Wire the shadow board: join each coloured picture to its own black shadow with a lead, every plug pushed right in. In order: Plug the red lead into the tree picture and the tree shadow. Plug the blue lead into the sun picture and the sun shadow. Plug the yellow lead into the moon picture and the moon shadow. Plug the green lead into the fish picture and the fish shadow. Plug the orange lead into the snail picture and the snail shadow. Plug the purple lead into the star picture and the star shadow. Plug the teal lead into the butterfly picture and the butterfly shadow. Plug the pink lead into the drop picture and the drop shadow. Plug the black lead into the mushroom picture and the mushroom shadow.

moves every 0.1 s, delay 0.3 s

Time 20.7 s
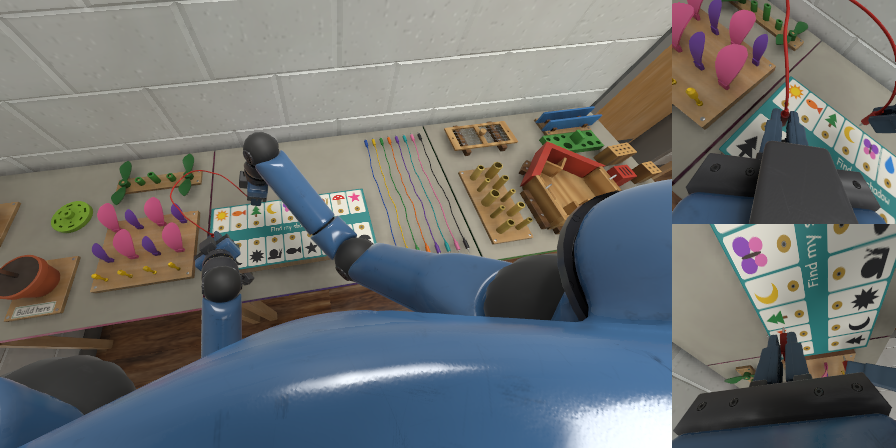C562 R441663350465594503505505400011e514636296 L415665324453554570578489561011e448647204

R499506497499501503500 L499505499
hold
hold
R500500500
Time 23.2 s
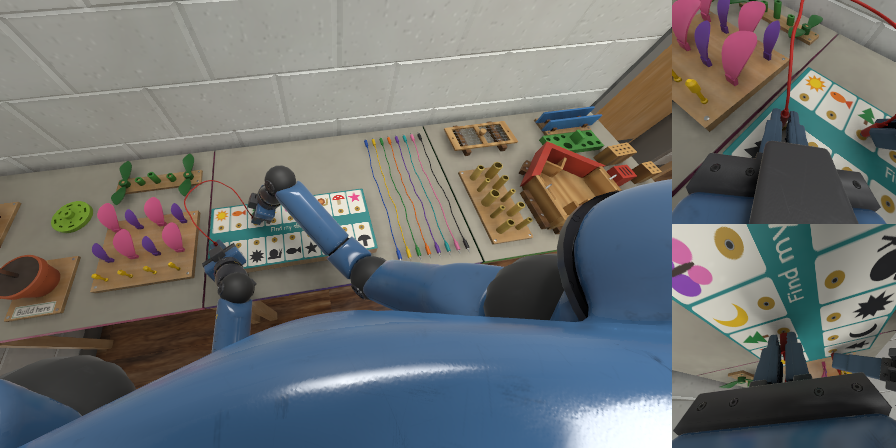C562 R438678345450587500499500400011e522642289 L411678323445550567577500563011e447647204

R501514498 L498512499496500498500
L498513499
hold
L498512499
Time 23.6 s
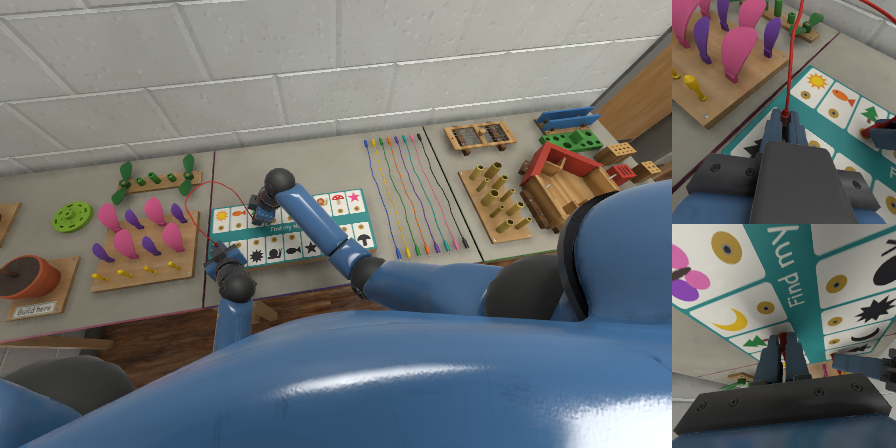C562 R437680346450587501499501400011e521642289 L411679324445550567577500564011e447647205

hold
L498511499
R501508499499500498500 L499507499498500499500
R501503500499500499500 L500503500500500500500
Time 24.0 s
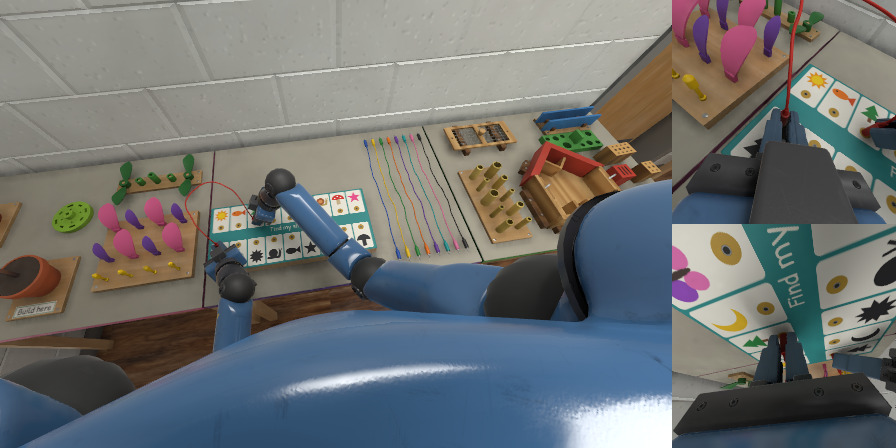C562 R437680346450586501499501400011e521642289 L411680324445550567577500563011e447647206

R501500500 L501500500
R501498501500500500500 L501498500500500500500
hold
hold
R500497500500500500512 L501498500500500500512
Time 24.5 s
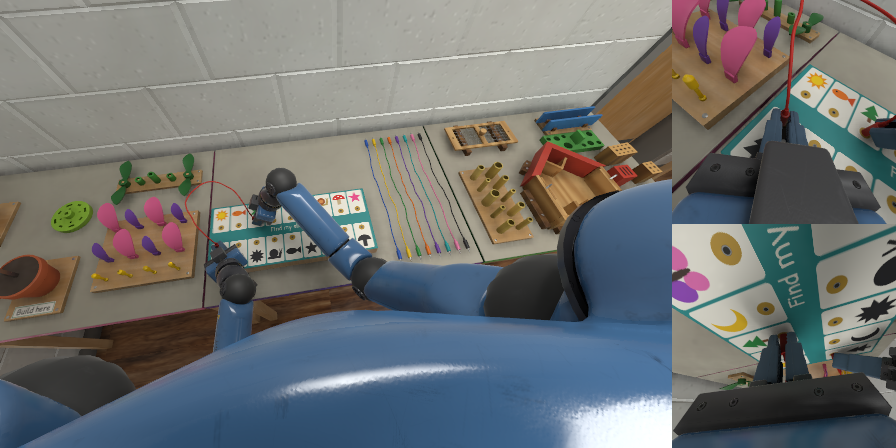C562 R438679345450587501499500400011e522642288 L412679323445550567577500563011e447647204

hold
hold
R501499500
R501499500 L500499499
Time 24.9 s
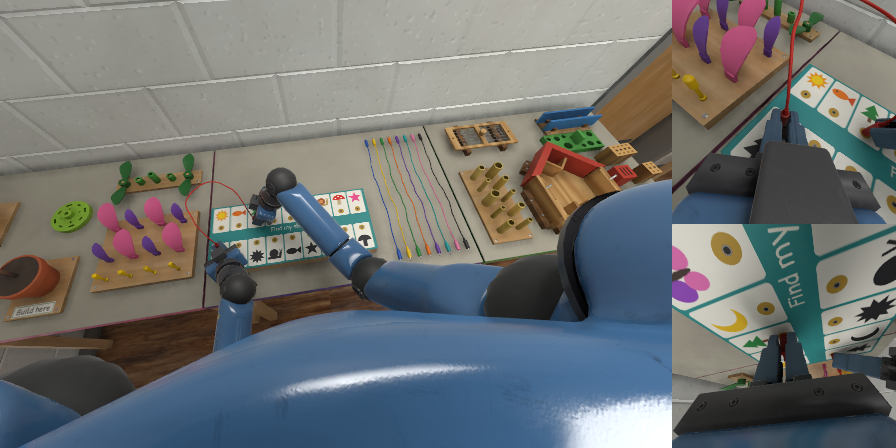C562 R438680345450587500499500400012e522642288 L412679323445550567577500563013e447647204

R503493500 L502495496
R507484500 L505491493
R510476499 L509487489
R513470500501499500500 L512483489
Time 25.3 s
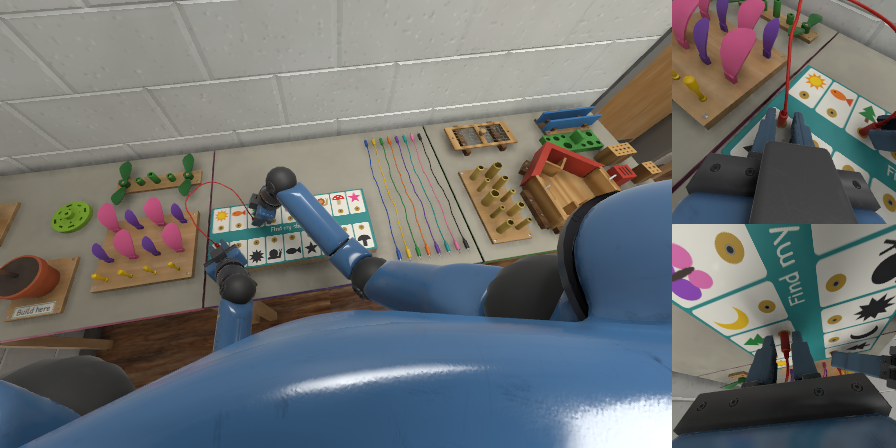C562 R438678345450586501499500400023e522642288 L412678323445550567577500563023e447647204

R514472507503495498500 L521482499498501498500
R514477516505491495500 L531483509495502494500
R521483528507488493500 L540488512493503492500
R531488538508487492500 L547493511492505491500
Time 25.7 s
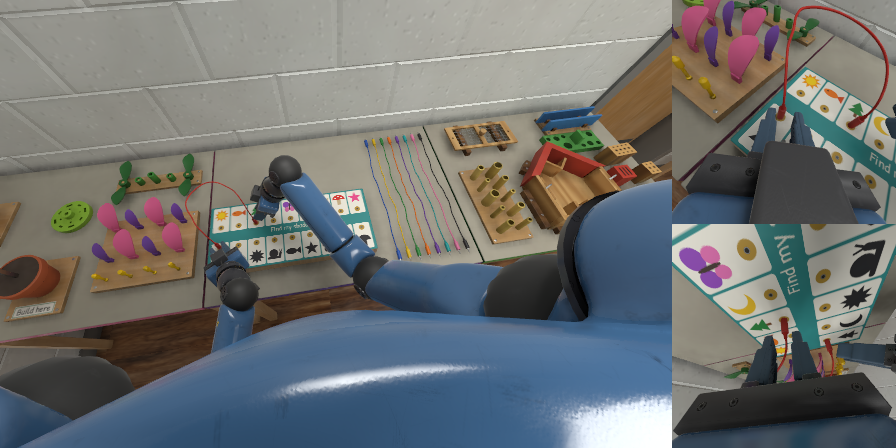C562 R443667346450587501500501400023e523643289 L417672319445550567578500563023e444645200

R538493544509486492500 L550498509491506491500
R543498546509487492500 L550501506491506491500
R545501547508488491500 L550503504490505491500
R545503548508488491500 L550505504490505491500
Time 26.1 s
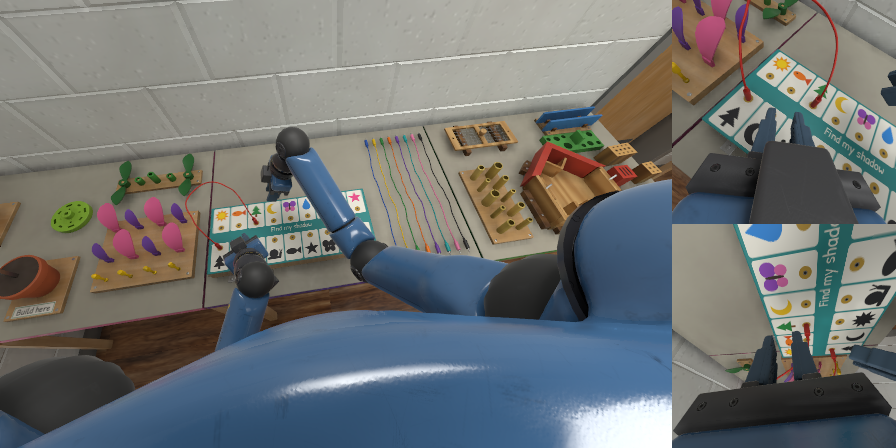C562 R454660359459591503519511403023e522638297 L435667323456563564581497559023e439649209

R545504548509488492500 L549506504490506491500
R546504547509488492500 L549506503490506491500
R547503547508488491500 L549505502490505492500
R547503546508488491500 L549505502490505492500
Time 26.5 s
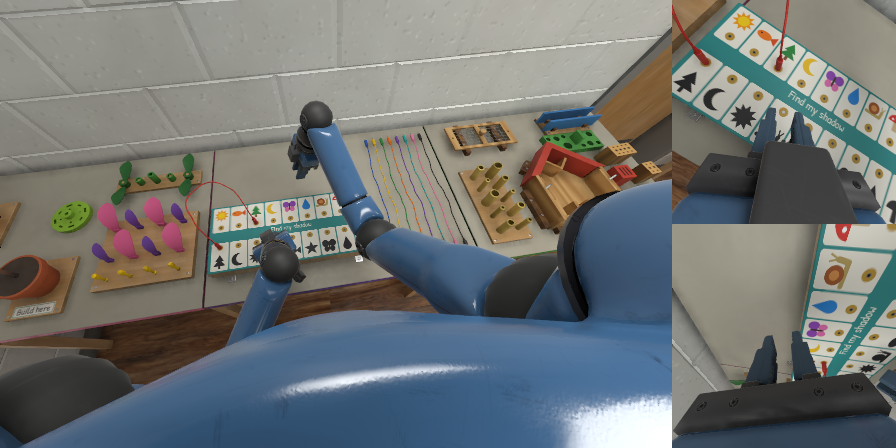C562 R474661380470595507540519410023e525633308 L457669325470577557585494553023e440652224

R548504545509488492500 L549505502489505492500
R548504545509488492500 L549504502489505492500
R549503545509488491500 L550503501489505492500
R549502545509488491500 L549503501489505492500
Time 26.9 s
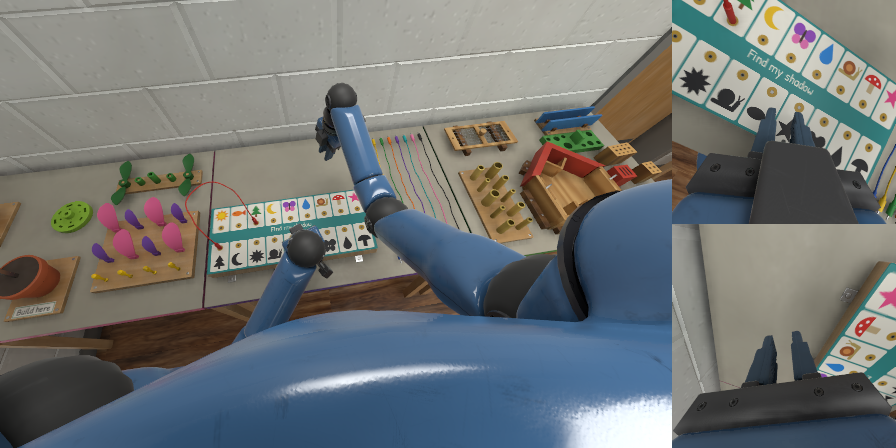C562 R495663401480597514558523422023e530626318 L479671326484587546588491547023e446653236

R550502544510488491500 L549502500489505493500
R551501542511488491500 L549502500488505493500
R552500541511487491500 L550502499488505493500
R552500541511487490500 L549501498488505494500
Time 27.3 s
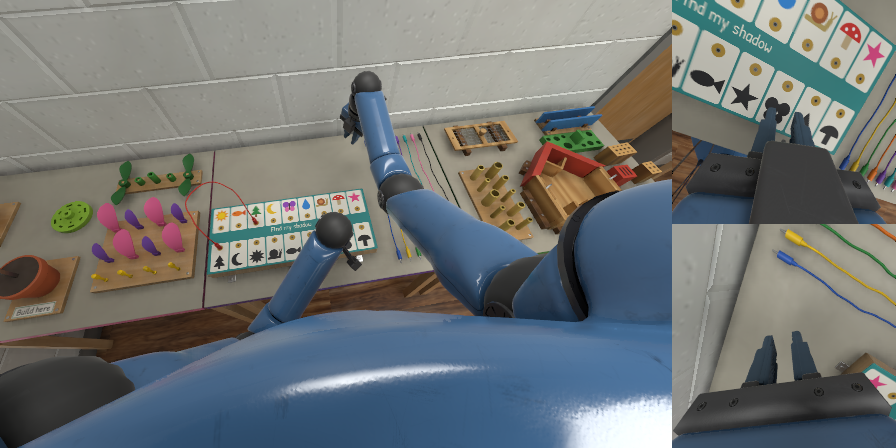C562 R517664421489597524575524438023e537618328 L500673326497595531590489542023e456651249

R549499537511488491500 L546501497487505496500
R545498532511489491500 L540502495487504497500
R538498526510490492500 L532503492488504499500
R530497519509492494500 L523504491489503502500
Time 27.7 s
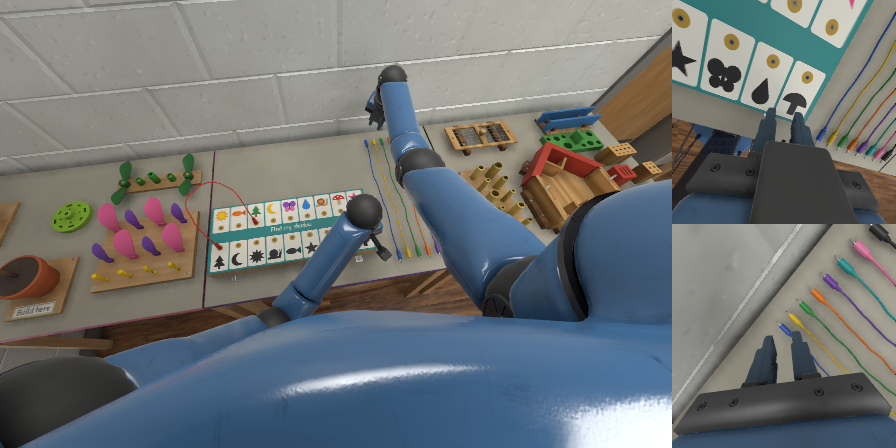C562 R537665437496593535587521455023e546607336 L520673326506599516592488538023e468647261

R520497512506495496500 L514504491491502503500
R510499507504498497500 L506503492494502503500
R504499503 L501502495497501502500
hold
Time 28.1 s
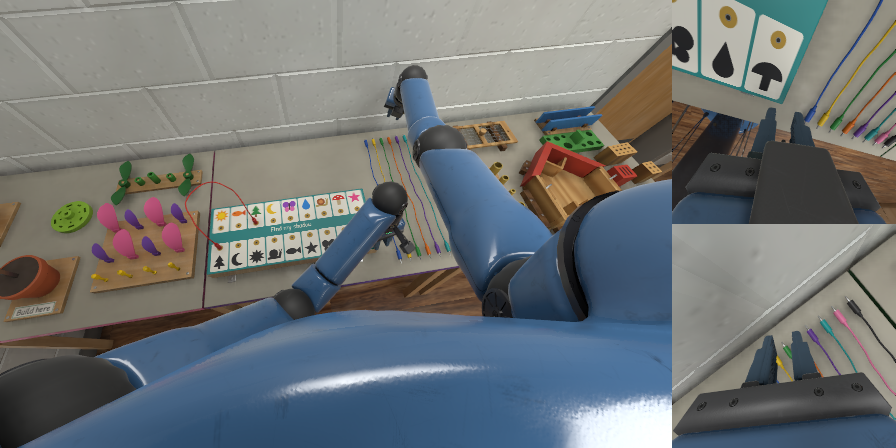C562 R556664449500587549595515473023e553597342 L535675322506600494594496534023e478640269

hold
R499499500
hold
B500492500
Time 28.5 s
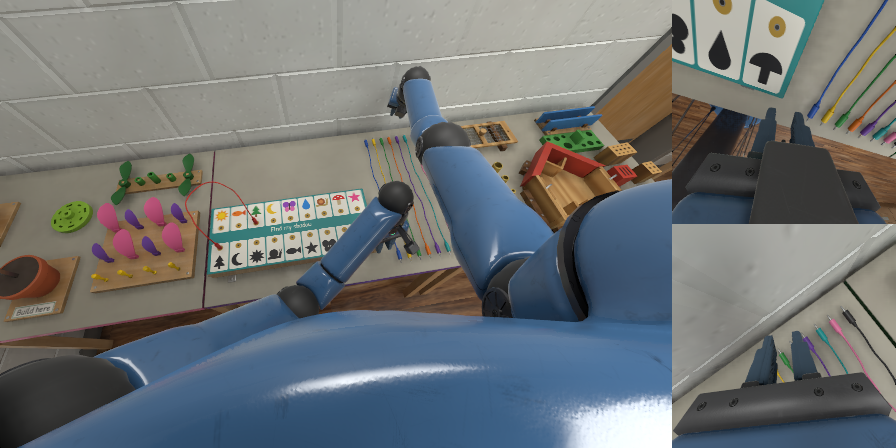C562 R558664450501586551596514474023e555596342 L536676321503599490594500533023e480638271

B500480500
B499469501
L505501501 B499466500
B499471499
B499484500
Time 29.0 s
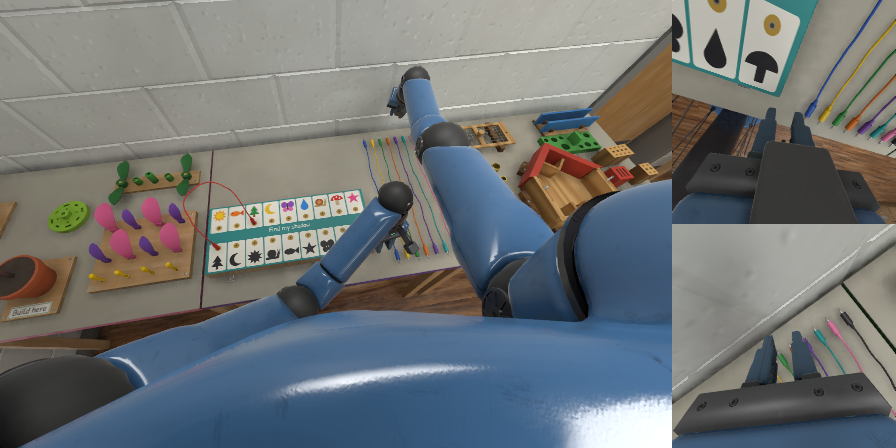C562 R559663450502586551596513474023e556596343 L537676321504599491594499533023e482639271

hold
hold
hold
hold
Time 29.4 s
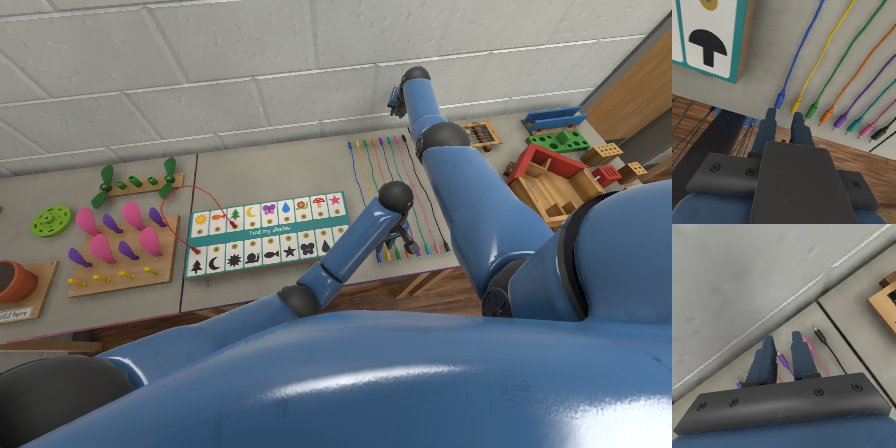C563 R557664450501586551595515474023e551596342 L535676320503599490594501533023e477638270

hold
hold
hold
hold
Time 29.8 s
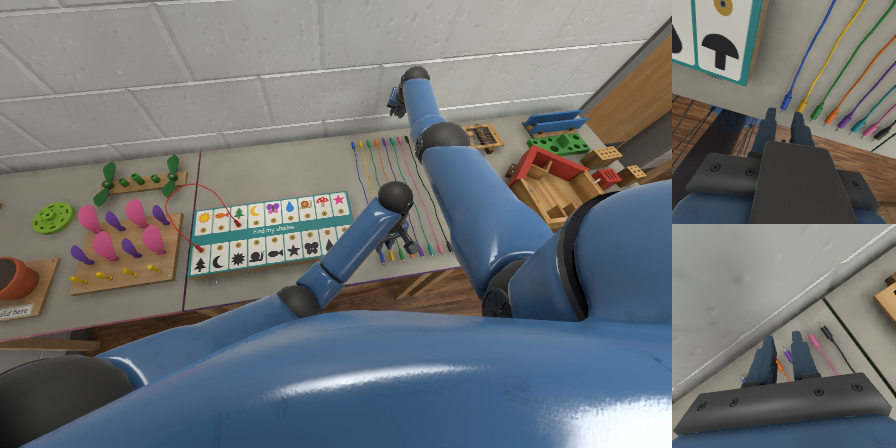C562 R558663450502586551596513474023e556596342 L537676321504599490594500533023e482638271

hold
L500500500
L502505503499500497500
L503510506498499494500
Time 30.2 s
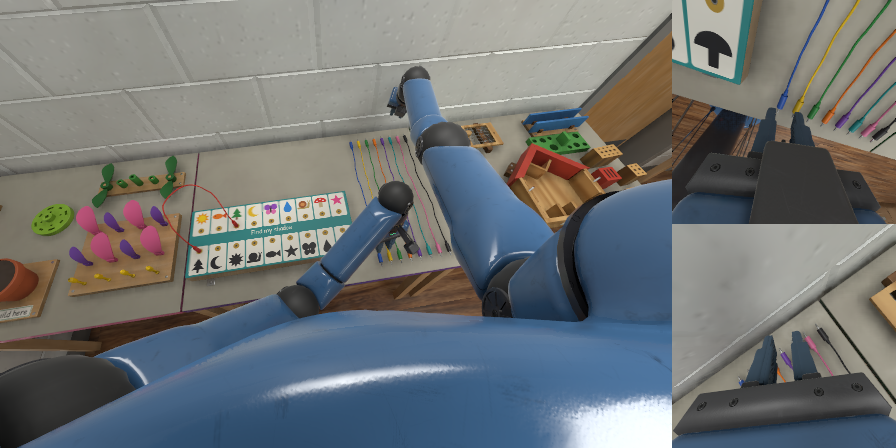C562 R558664450501586551596514474023e554596342 L536676321503599490594500533023e480638271

L502511503492499494500
L502510498486500495500
L503509495484501495500
L502509493485501496500
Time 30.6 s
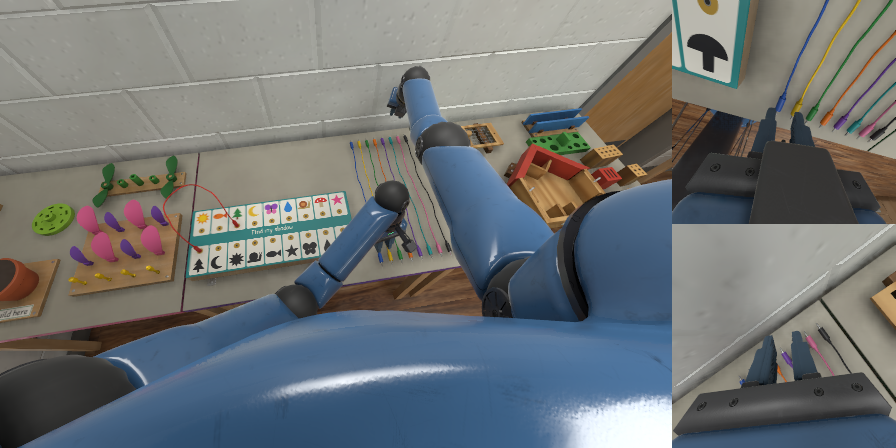C562 R558664450501586551596514474023e554596342 L536678322508599489594496534023e479639271

L499509493489501499500
L497508495494501501500
L497505496
L499502498499500500500
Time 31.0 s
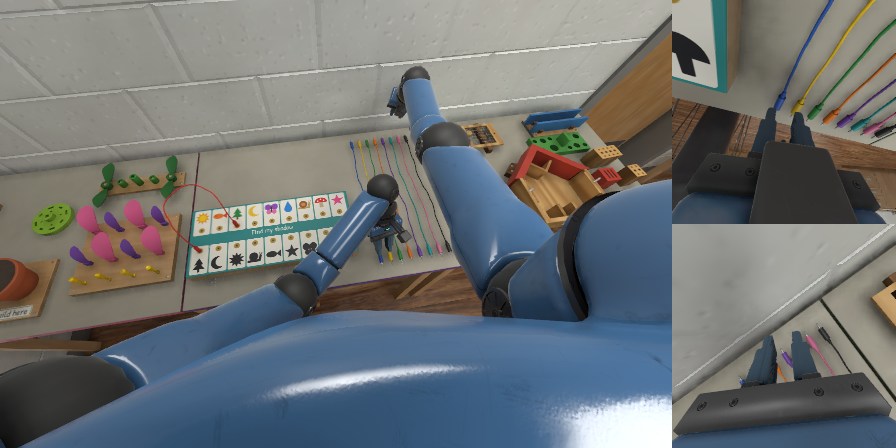C562 R558664450501586551596514474023e554596342 L538683320514593467594497534023e479636277

hold
hold
L500505500497500499500
L501511501494500498500
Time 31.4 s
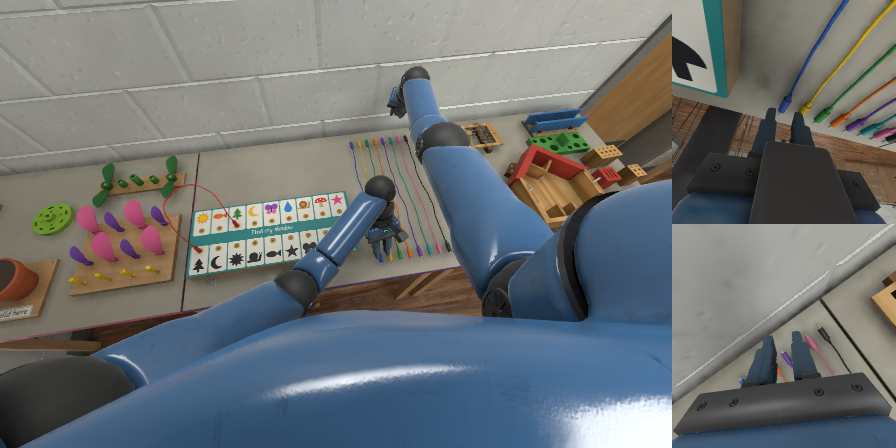C562 R558664450501586551596514474023e554596342 L537685319513591461594500533023e479635279

L501512501494500498500
L500510500496500498500
L500508500
L500506500499500499477
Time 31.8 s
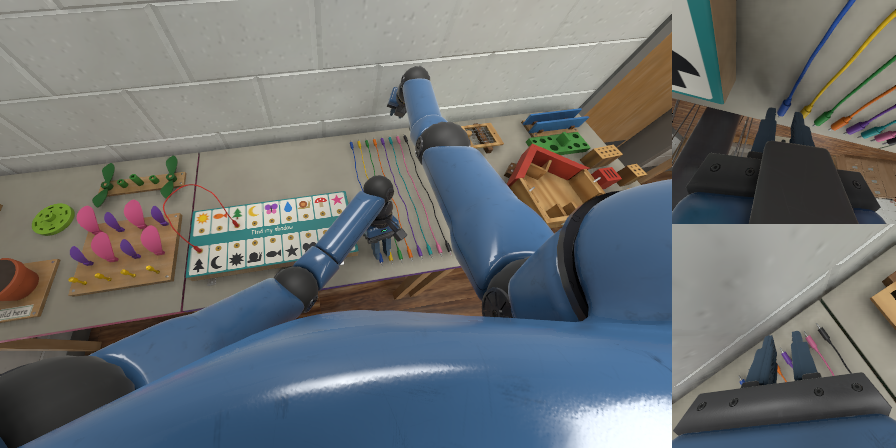C562 R558663450501586551596514474023e554596342 L537688319515589457594500533023e480633281

hold
L500501500
hold
hold
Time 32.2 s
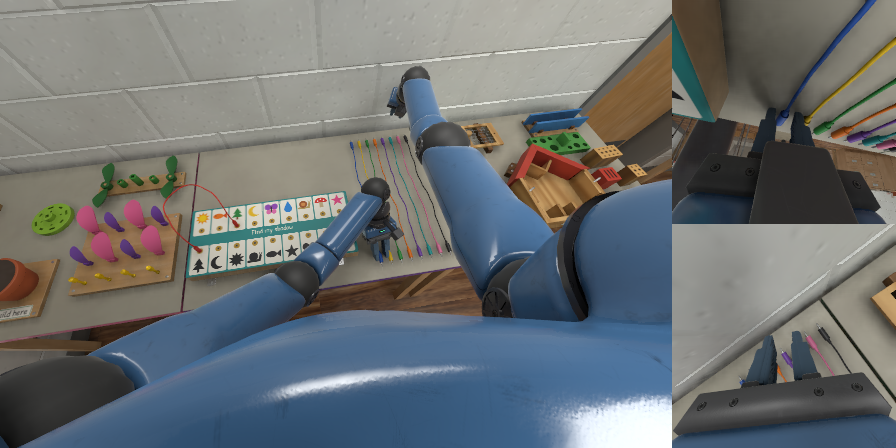C562 R558664450501586551596514474023e554596342 L537691319516587453594500533023e480632282

hold
L501500500
R497502500501499500500 L500495500502500499500
R493506501502499499500 L499488501503500497500
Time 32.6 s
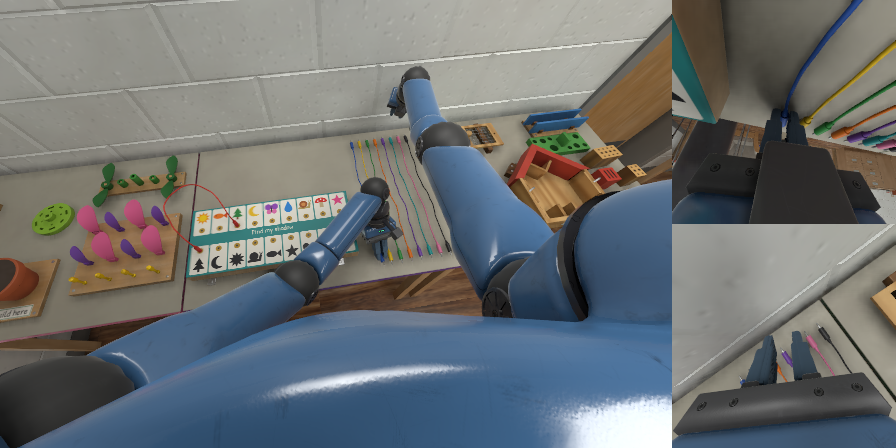C562 R558663450501586551596514474023e555596342 L537692319517587453594500533011e480632283

R486511501504498498500 L497481502506501495500
R479514501507496497500 L495477502510503493500
R472519500510494496500 L489478503515507493500
R468521499512494496500 L484481504520510493500
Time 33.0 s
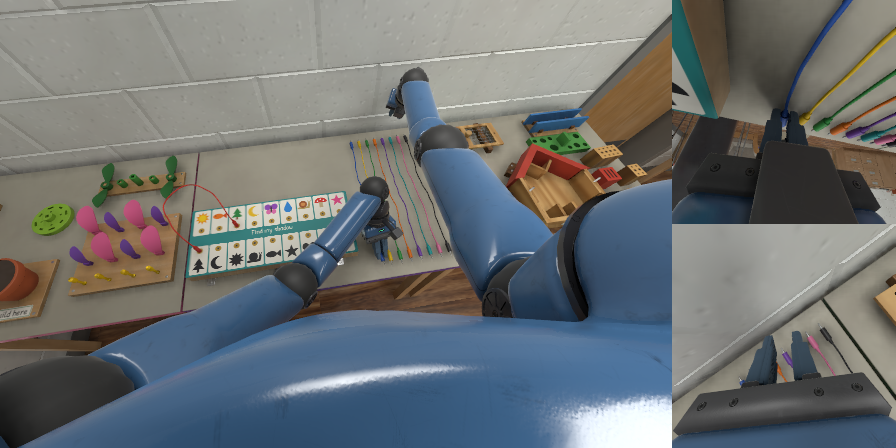C562 R556665450501585552596514475023e553597342 L537689319518587455594497533011e479633281

R465520496513493495500 L476483505524512496500
R465517494513493495500 L469482506526513499500
R466513492513493496500 L463481508526514502500
R468510489513493496500 L460482510526514505500
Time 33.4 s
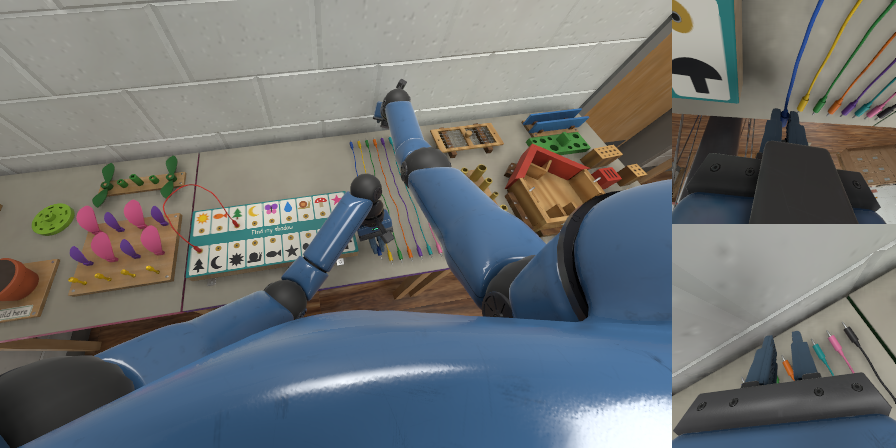C562 R545673451501577563598511484023e548609336 L533680321525593474596480521011e472641273

R470509485512494496500 L463485511525512507500
R472507483511494496500 L467488512523510508500
R477506484509494497500 L474491512520508508500
R482506486507495498500 L481494511516506507500
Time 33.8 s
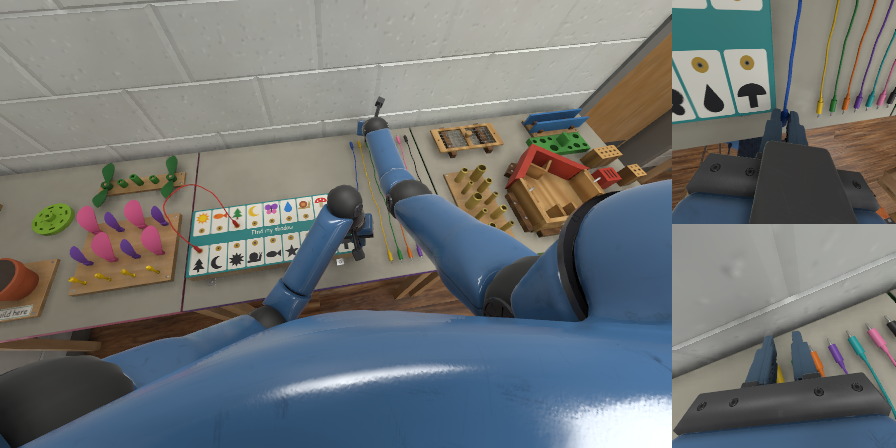C562 R530679447499563577600506497023e542623325 L517672324521597508597479492011e463648260

R487506489505497499500 L488496508512504505500
R492505492503498499500 L493497505508502503500
R496502496 L496499502504501502500
L499500501
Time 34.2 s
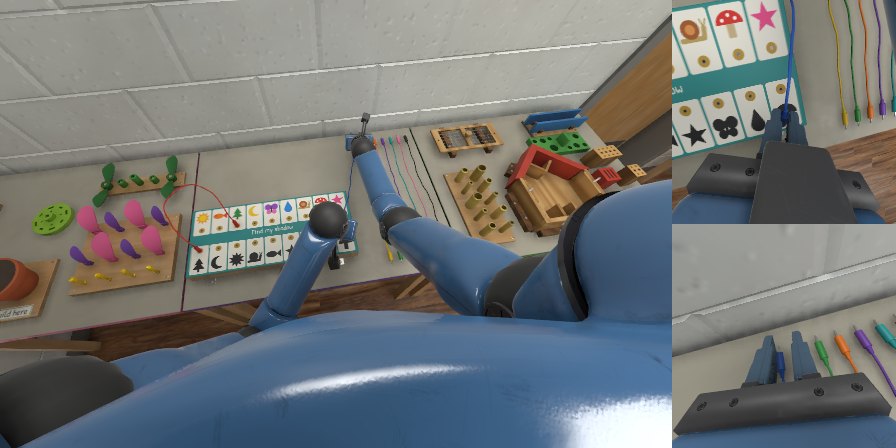C562 R520682441495553585600501505023e539632314 L506668329514594532597493476011e457651252

hold
hold
R500500500
R500500500
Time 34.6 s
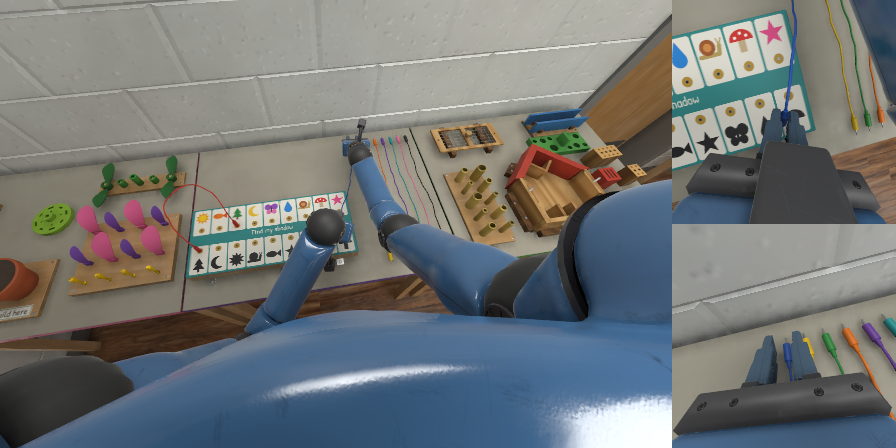C562 R517684438494550586600500507023e539634312 L503667331511590541596500473011e455651249

R500503500
R501509500
R501513500
R500512500
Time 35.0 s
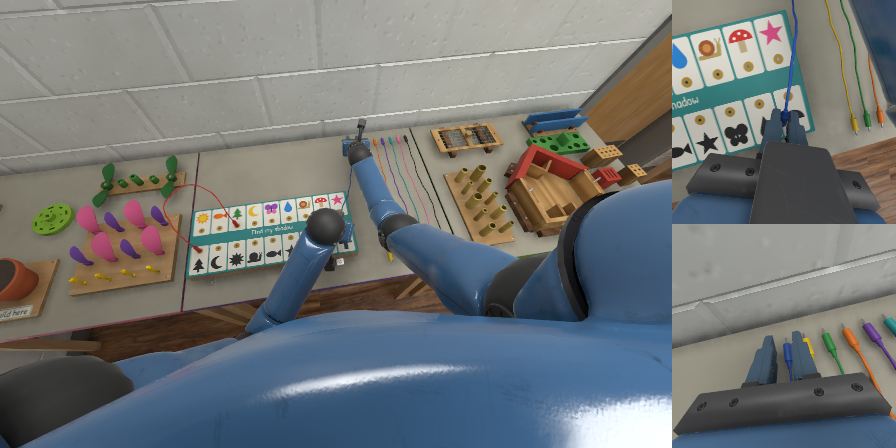C562 R517684438494550586600500507023e539634312 L503667331511591541596500473011e456651249

R500510500
R500507500
R500504499500499500477
R500502499
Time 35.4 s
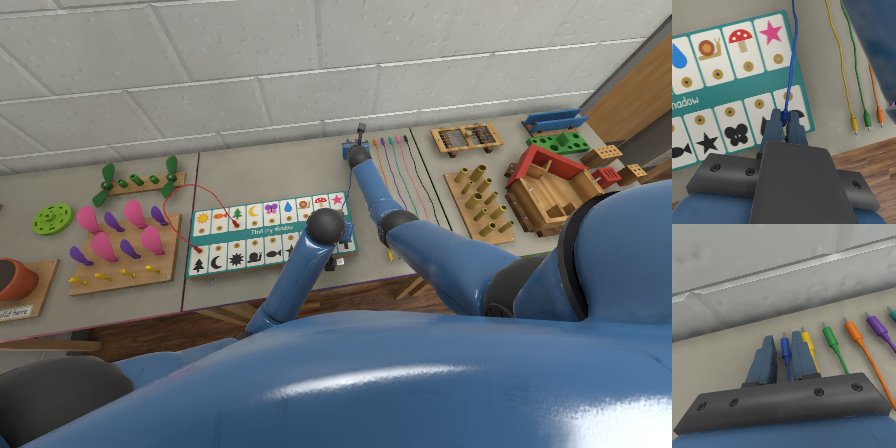C562 R517688438494550586600500507023e538632314 L503667331511591541596500473011e455651249

R500501499500500500500
hold
hold
hold
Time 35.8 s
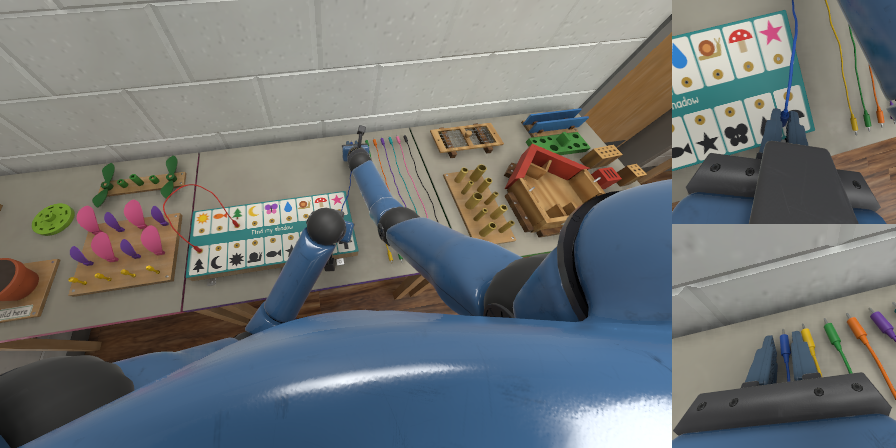C562 R517690438493550586600500508023e538631315 L503667331511591541596500473011e456651249

R498499499500501501500 L498499500501499499500
R493494497499503503500 L496498500502498498500
R486487493498505506500 L492497499503496496500
R479481489498507509500 L488496498505493494500
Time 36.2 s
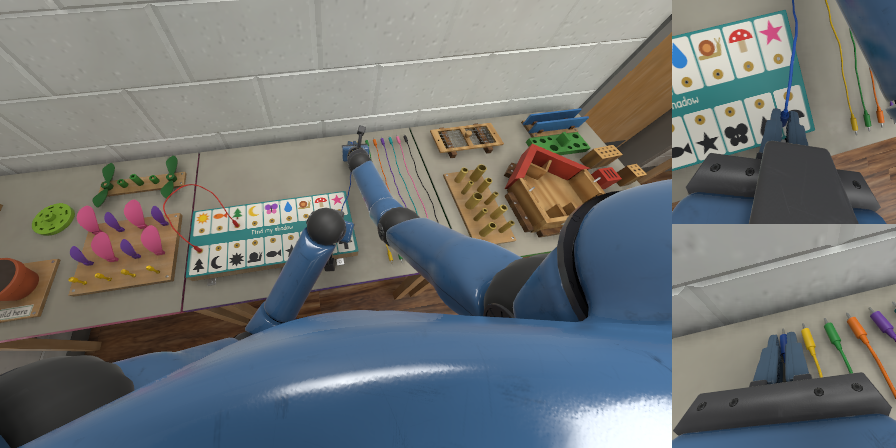C562 R517690438493550587600500508011e538632315 L503667331511591541596500473011e456651250

R471476484498509512500 L484494498508491492500
R466471479497512514500 L480492498509489490500
R462469475495513516500 L477491498509488489500
R459467472494513517500 L476491498510488489500
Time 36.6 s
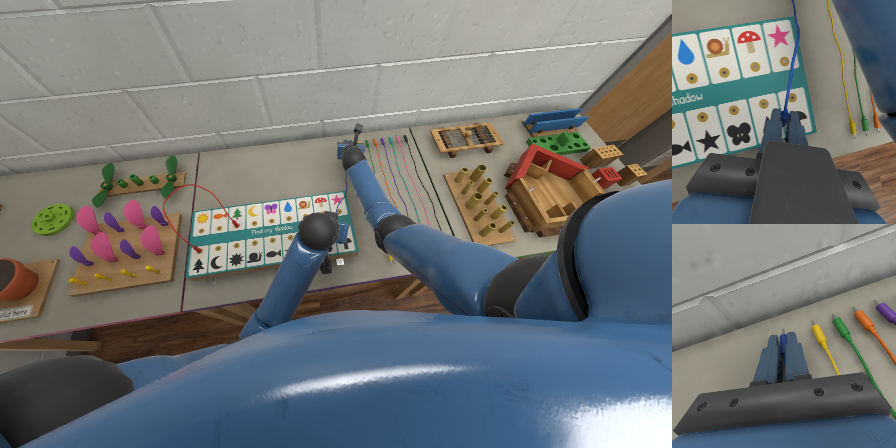C562 R511686435495551586600509501011e536634310 L500666330514588546598495479011e452652245

R458467470493514517500 L476490498510487489500
R458468469492514517500 L475489498510487489500
R457470468492513517500 L473488498510488490500
R455473466491513517500 L472488498510487490500
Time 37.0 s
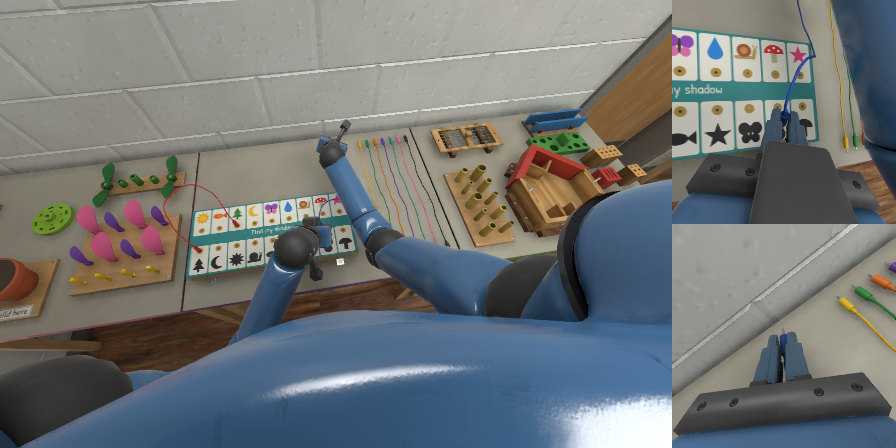C562 R497674426498555583594529484011e530638303 L491662330518579559598483493011e444653233

R455476464489513517500 L471488498509487491500
R454479462488512517500 L468487498509488492500
R453480461488510516500 L467487499509488494500
R452482460487509517500 L466488500509488497500
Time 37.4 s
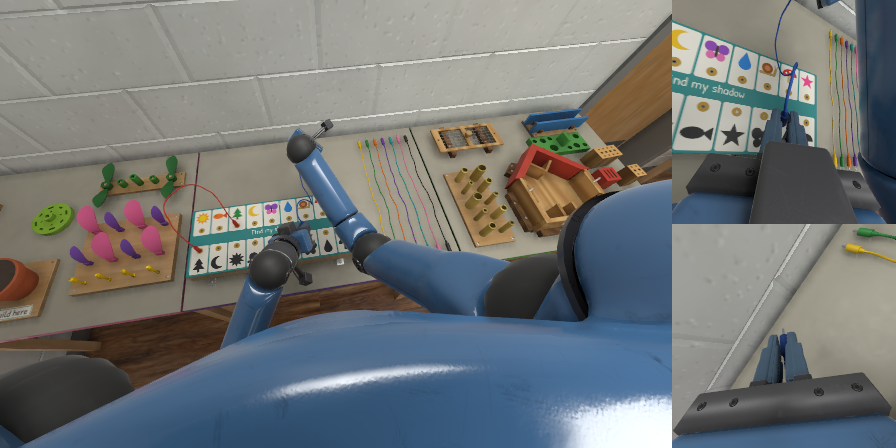C562 R476659410498566576576550458011e522636301 L478657329516565575593465510011e438651219

R452482460485508517500 L464488501508488500500
R451483460485507516500 L464489501507487502500
R450483459485507515500 L464490501505487504500
R450485458484507515500 L464493500503488505500
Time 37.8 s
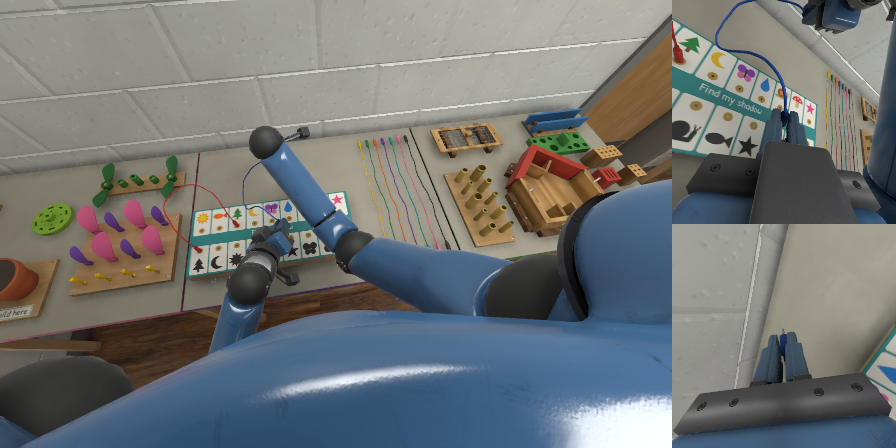C562 R455651392492577563553557437011e512632300 L464651329507552585586454521011e437648207

R450487459483507514500 L465497498501488507500
R450489459482507514500 L465501495499488510500
R450493458481507514500 L466509494496488512500
R451501458481506513500 L468521494493488513500
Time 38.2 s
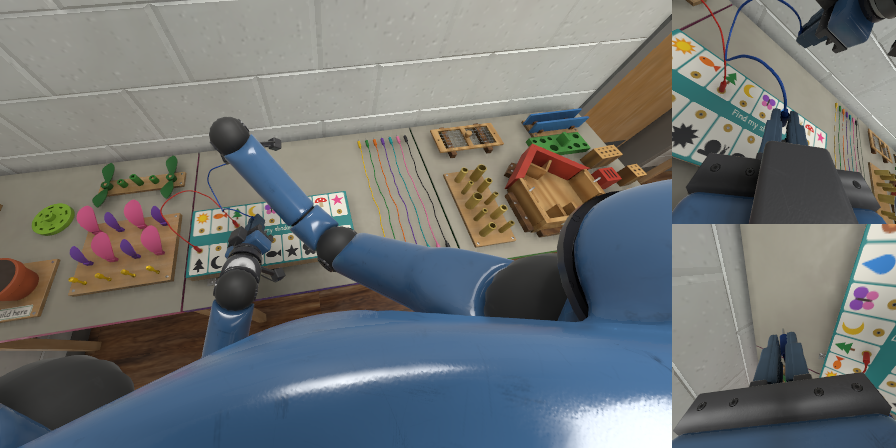C562 R436644376480585548534552422011e502626300 L449647329491546588584456532011e439646203

R454515462481506512500 L473530495491490513500
R460531466482506511500 L480535496491492512500
R470543472485505509500 L487533497492493510500
R480549478488504507500 L492528498493495508500
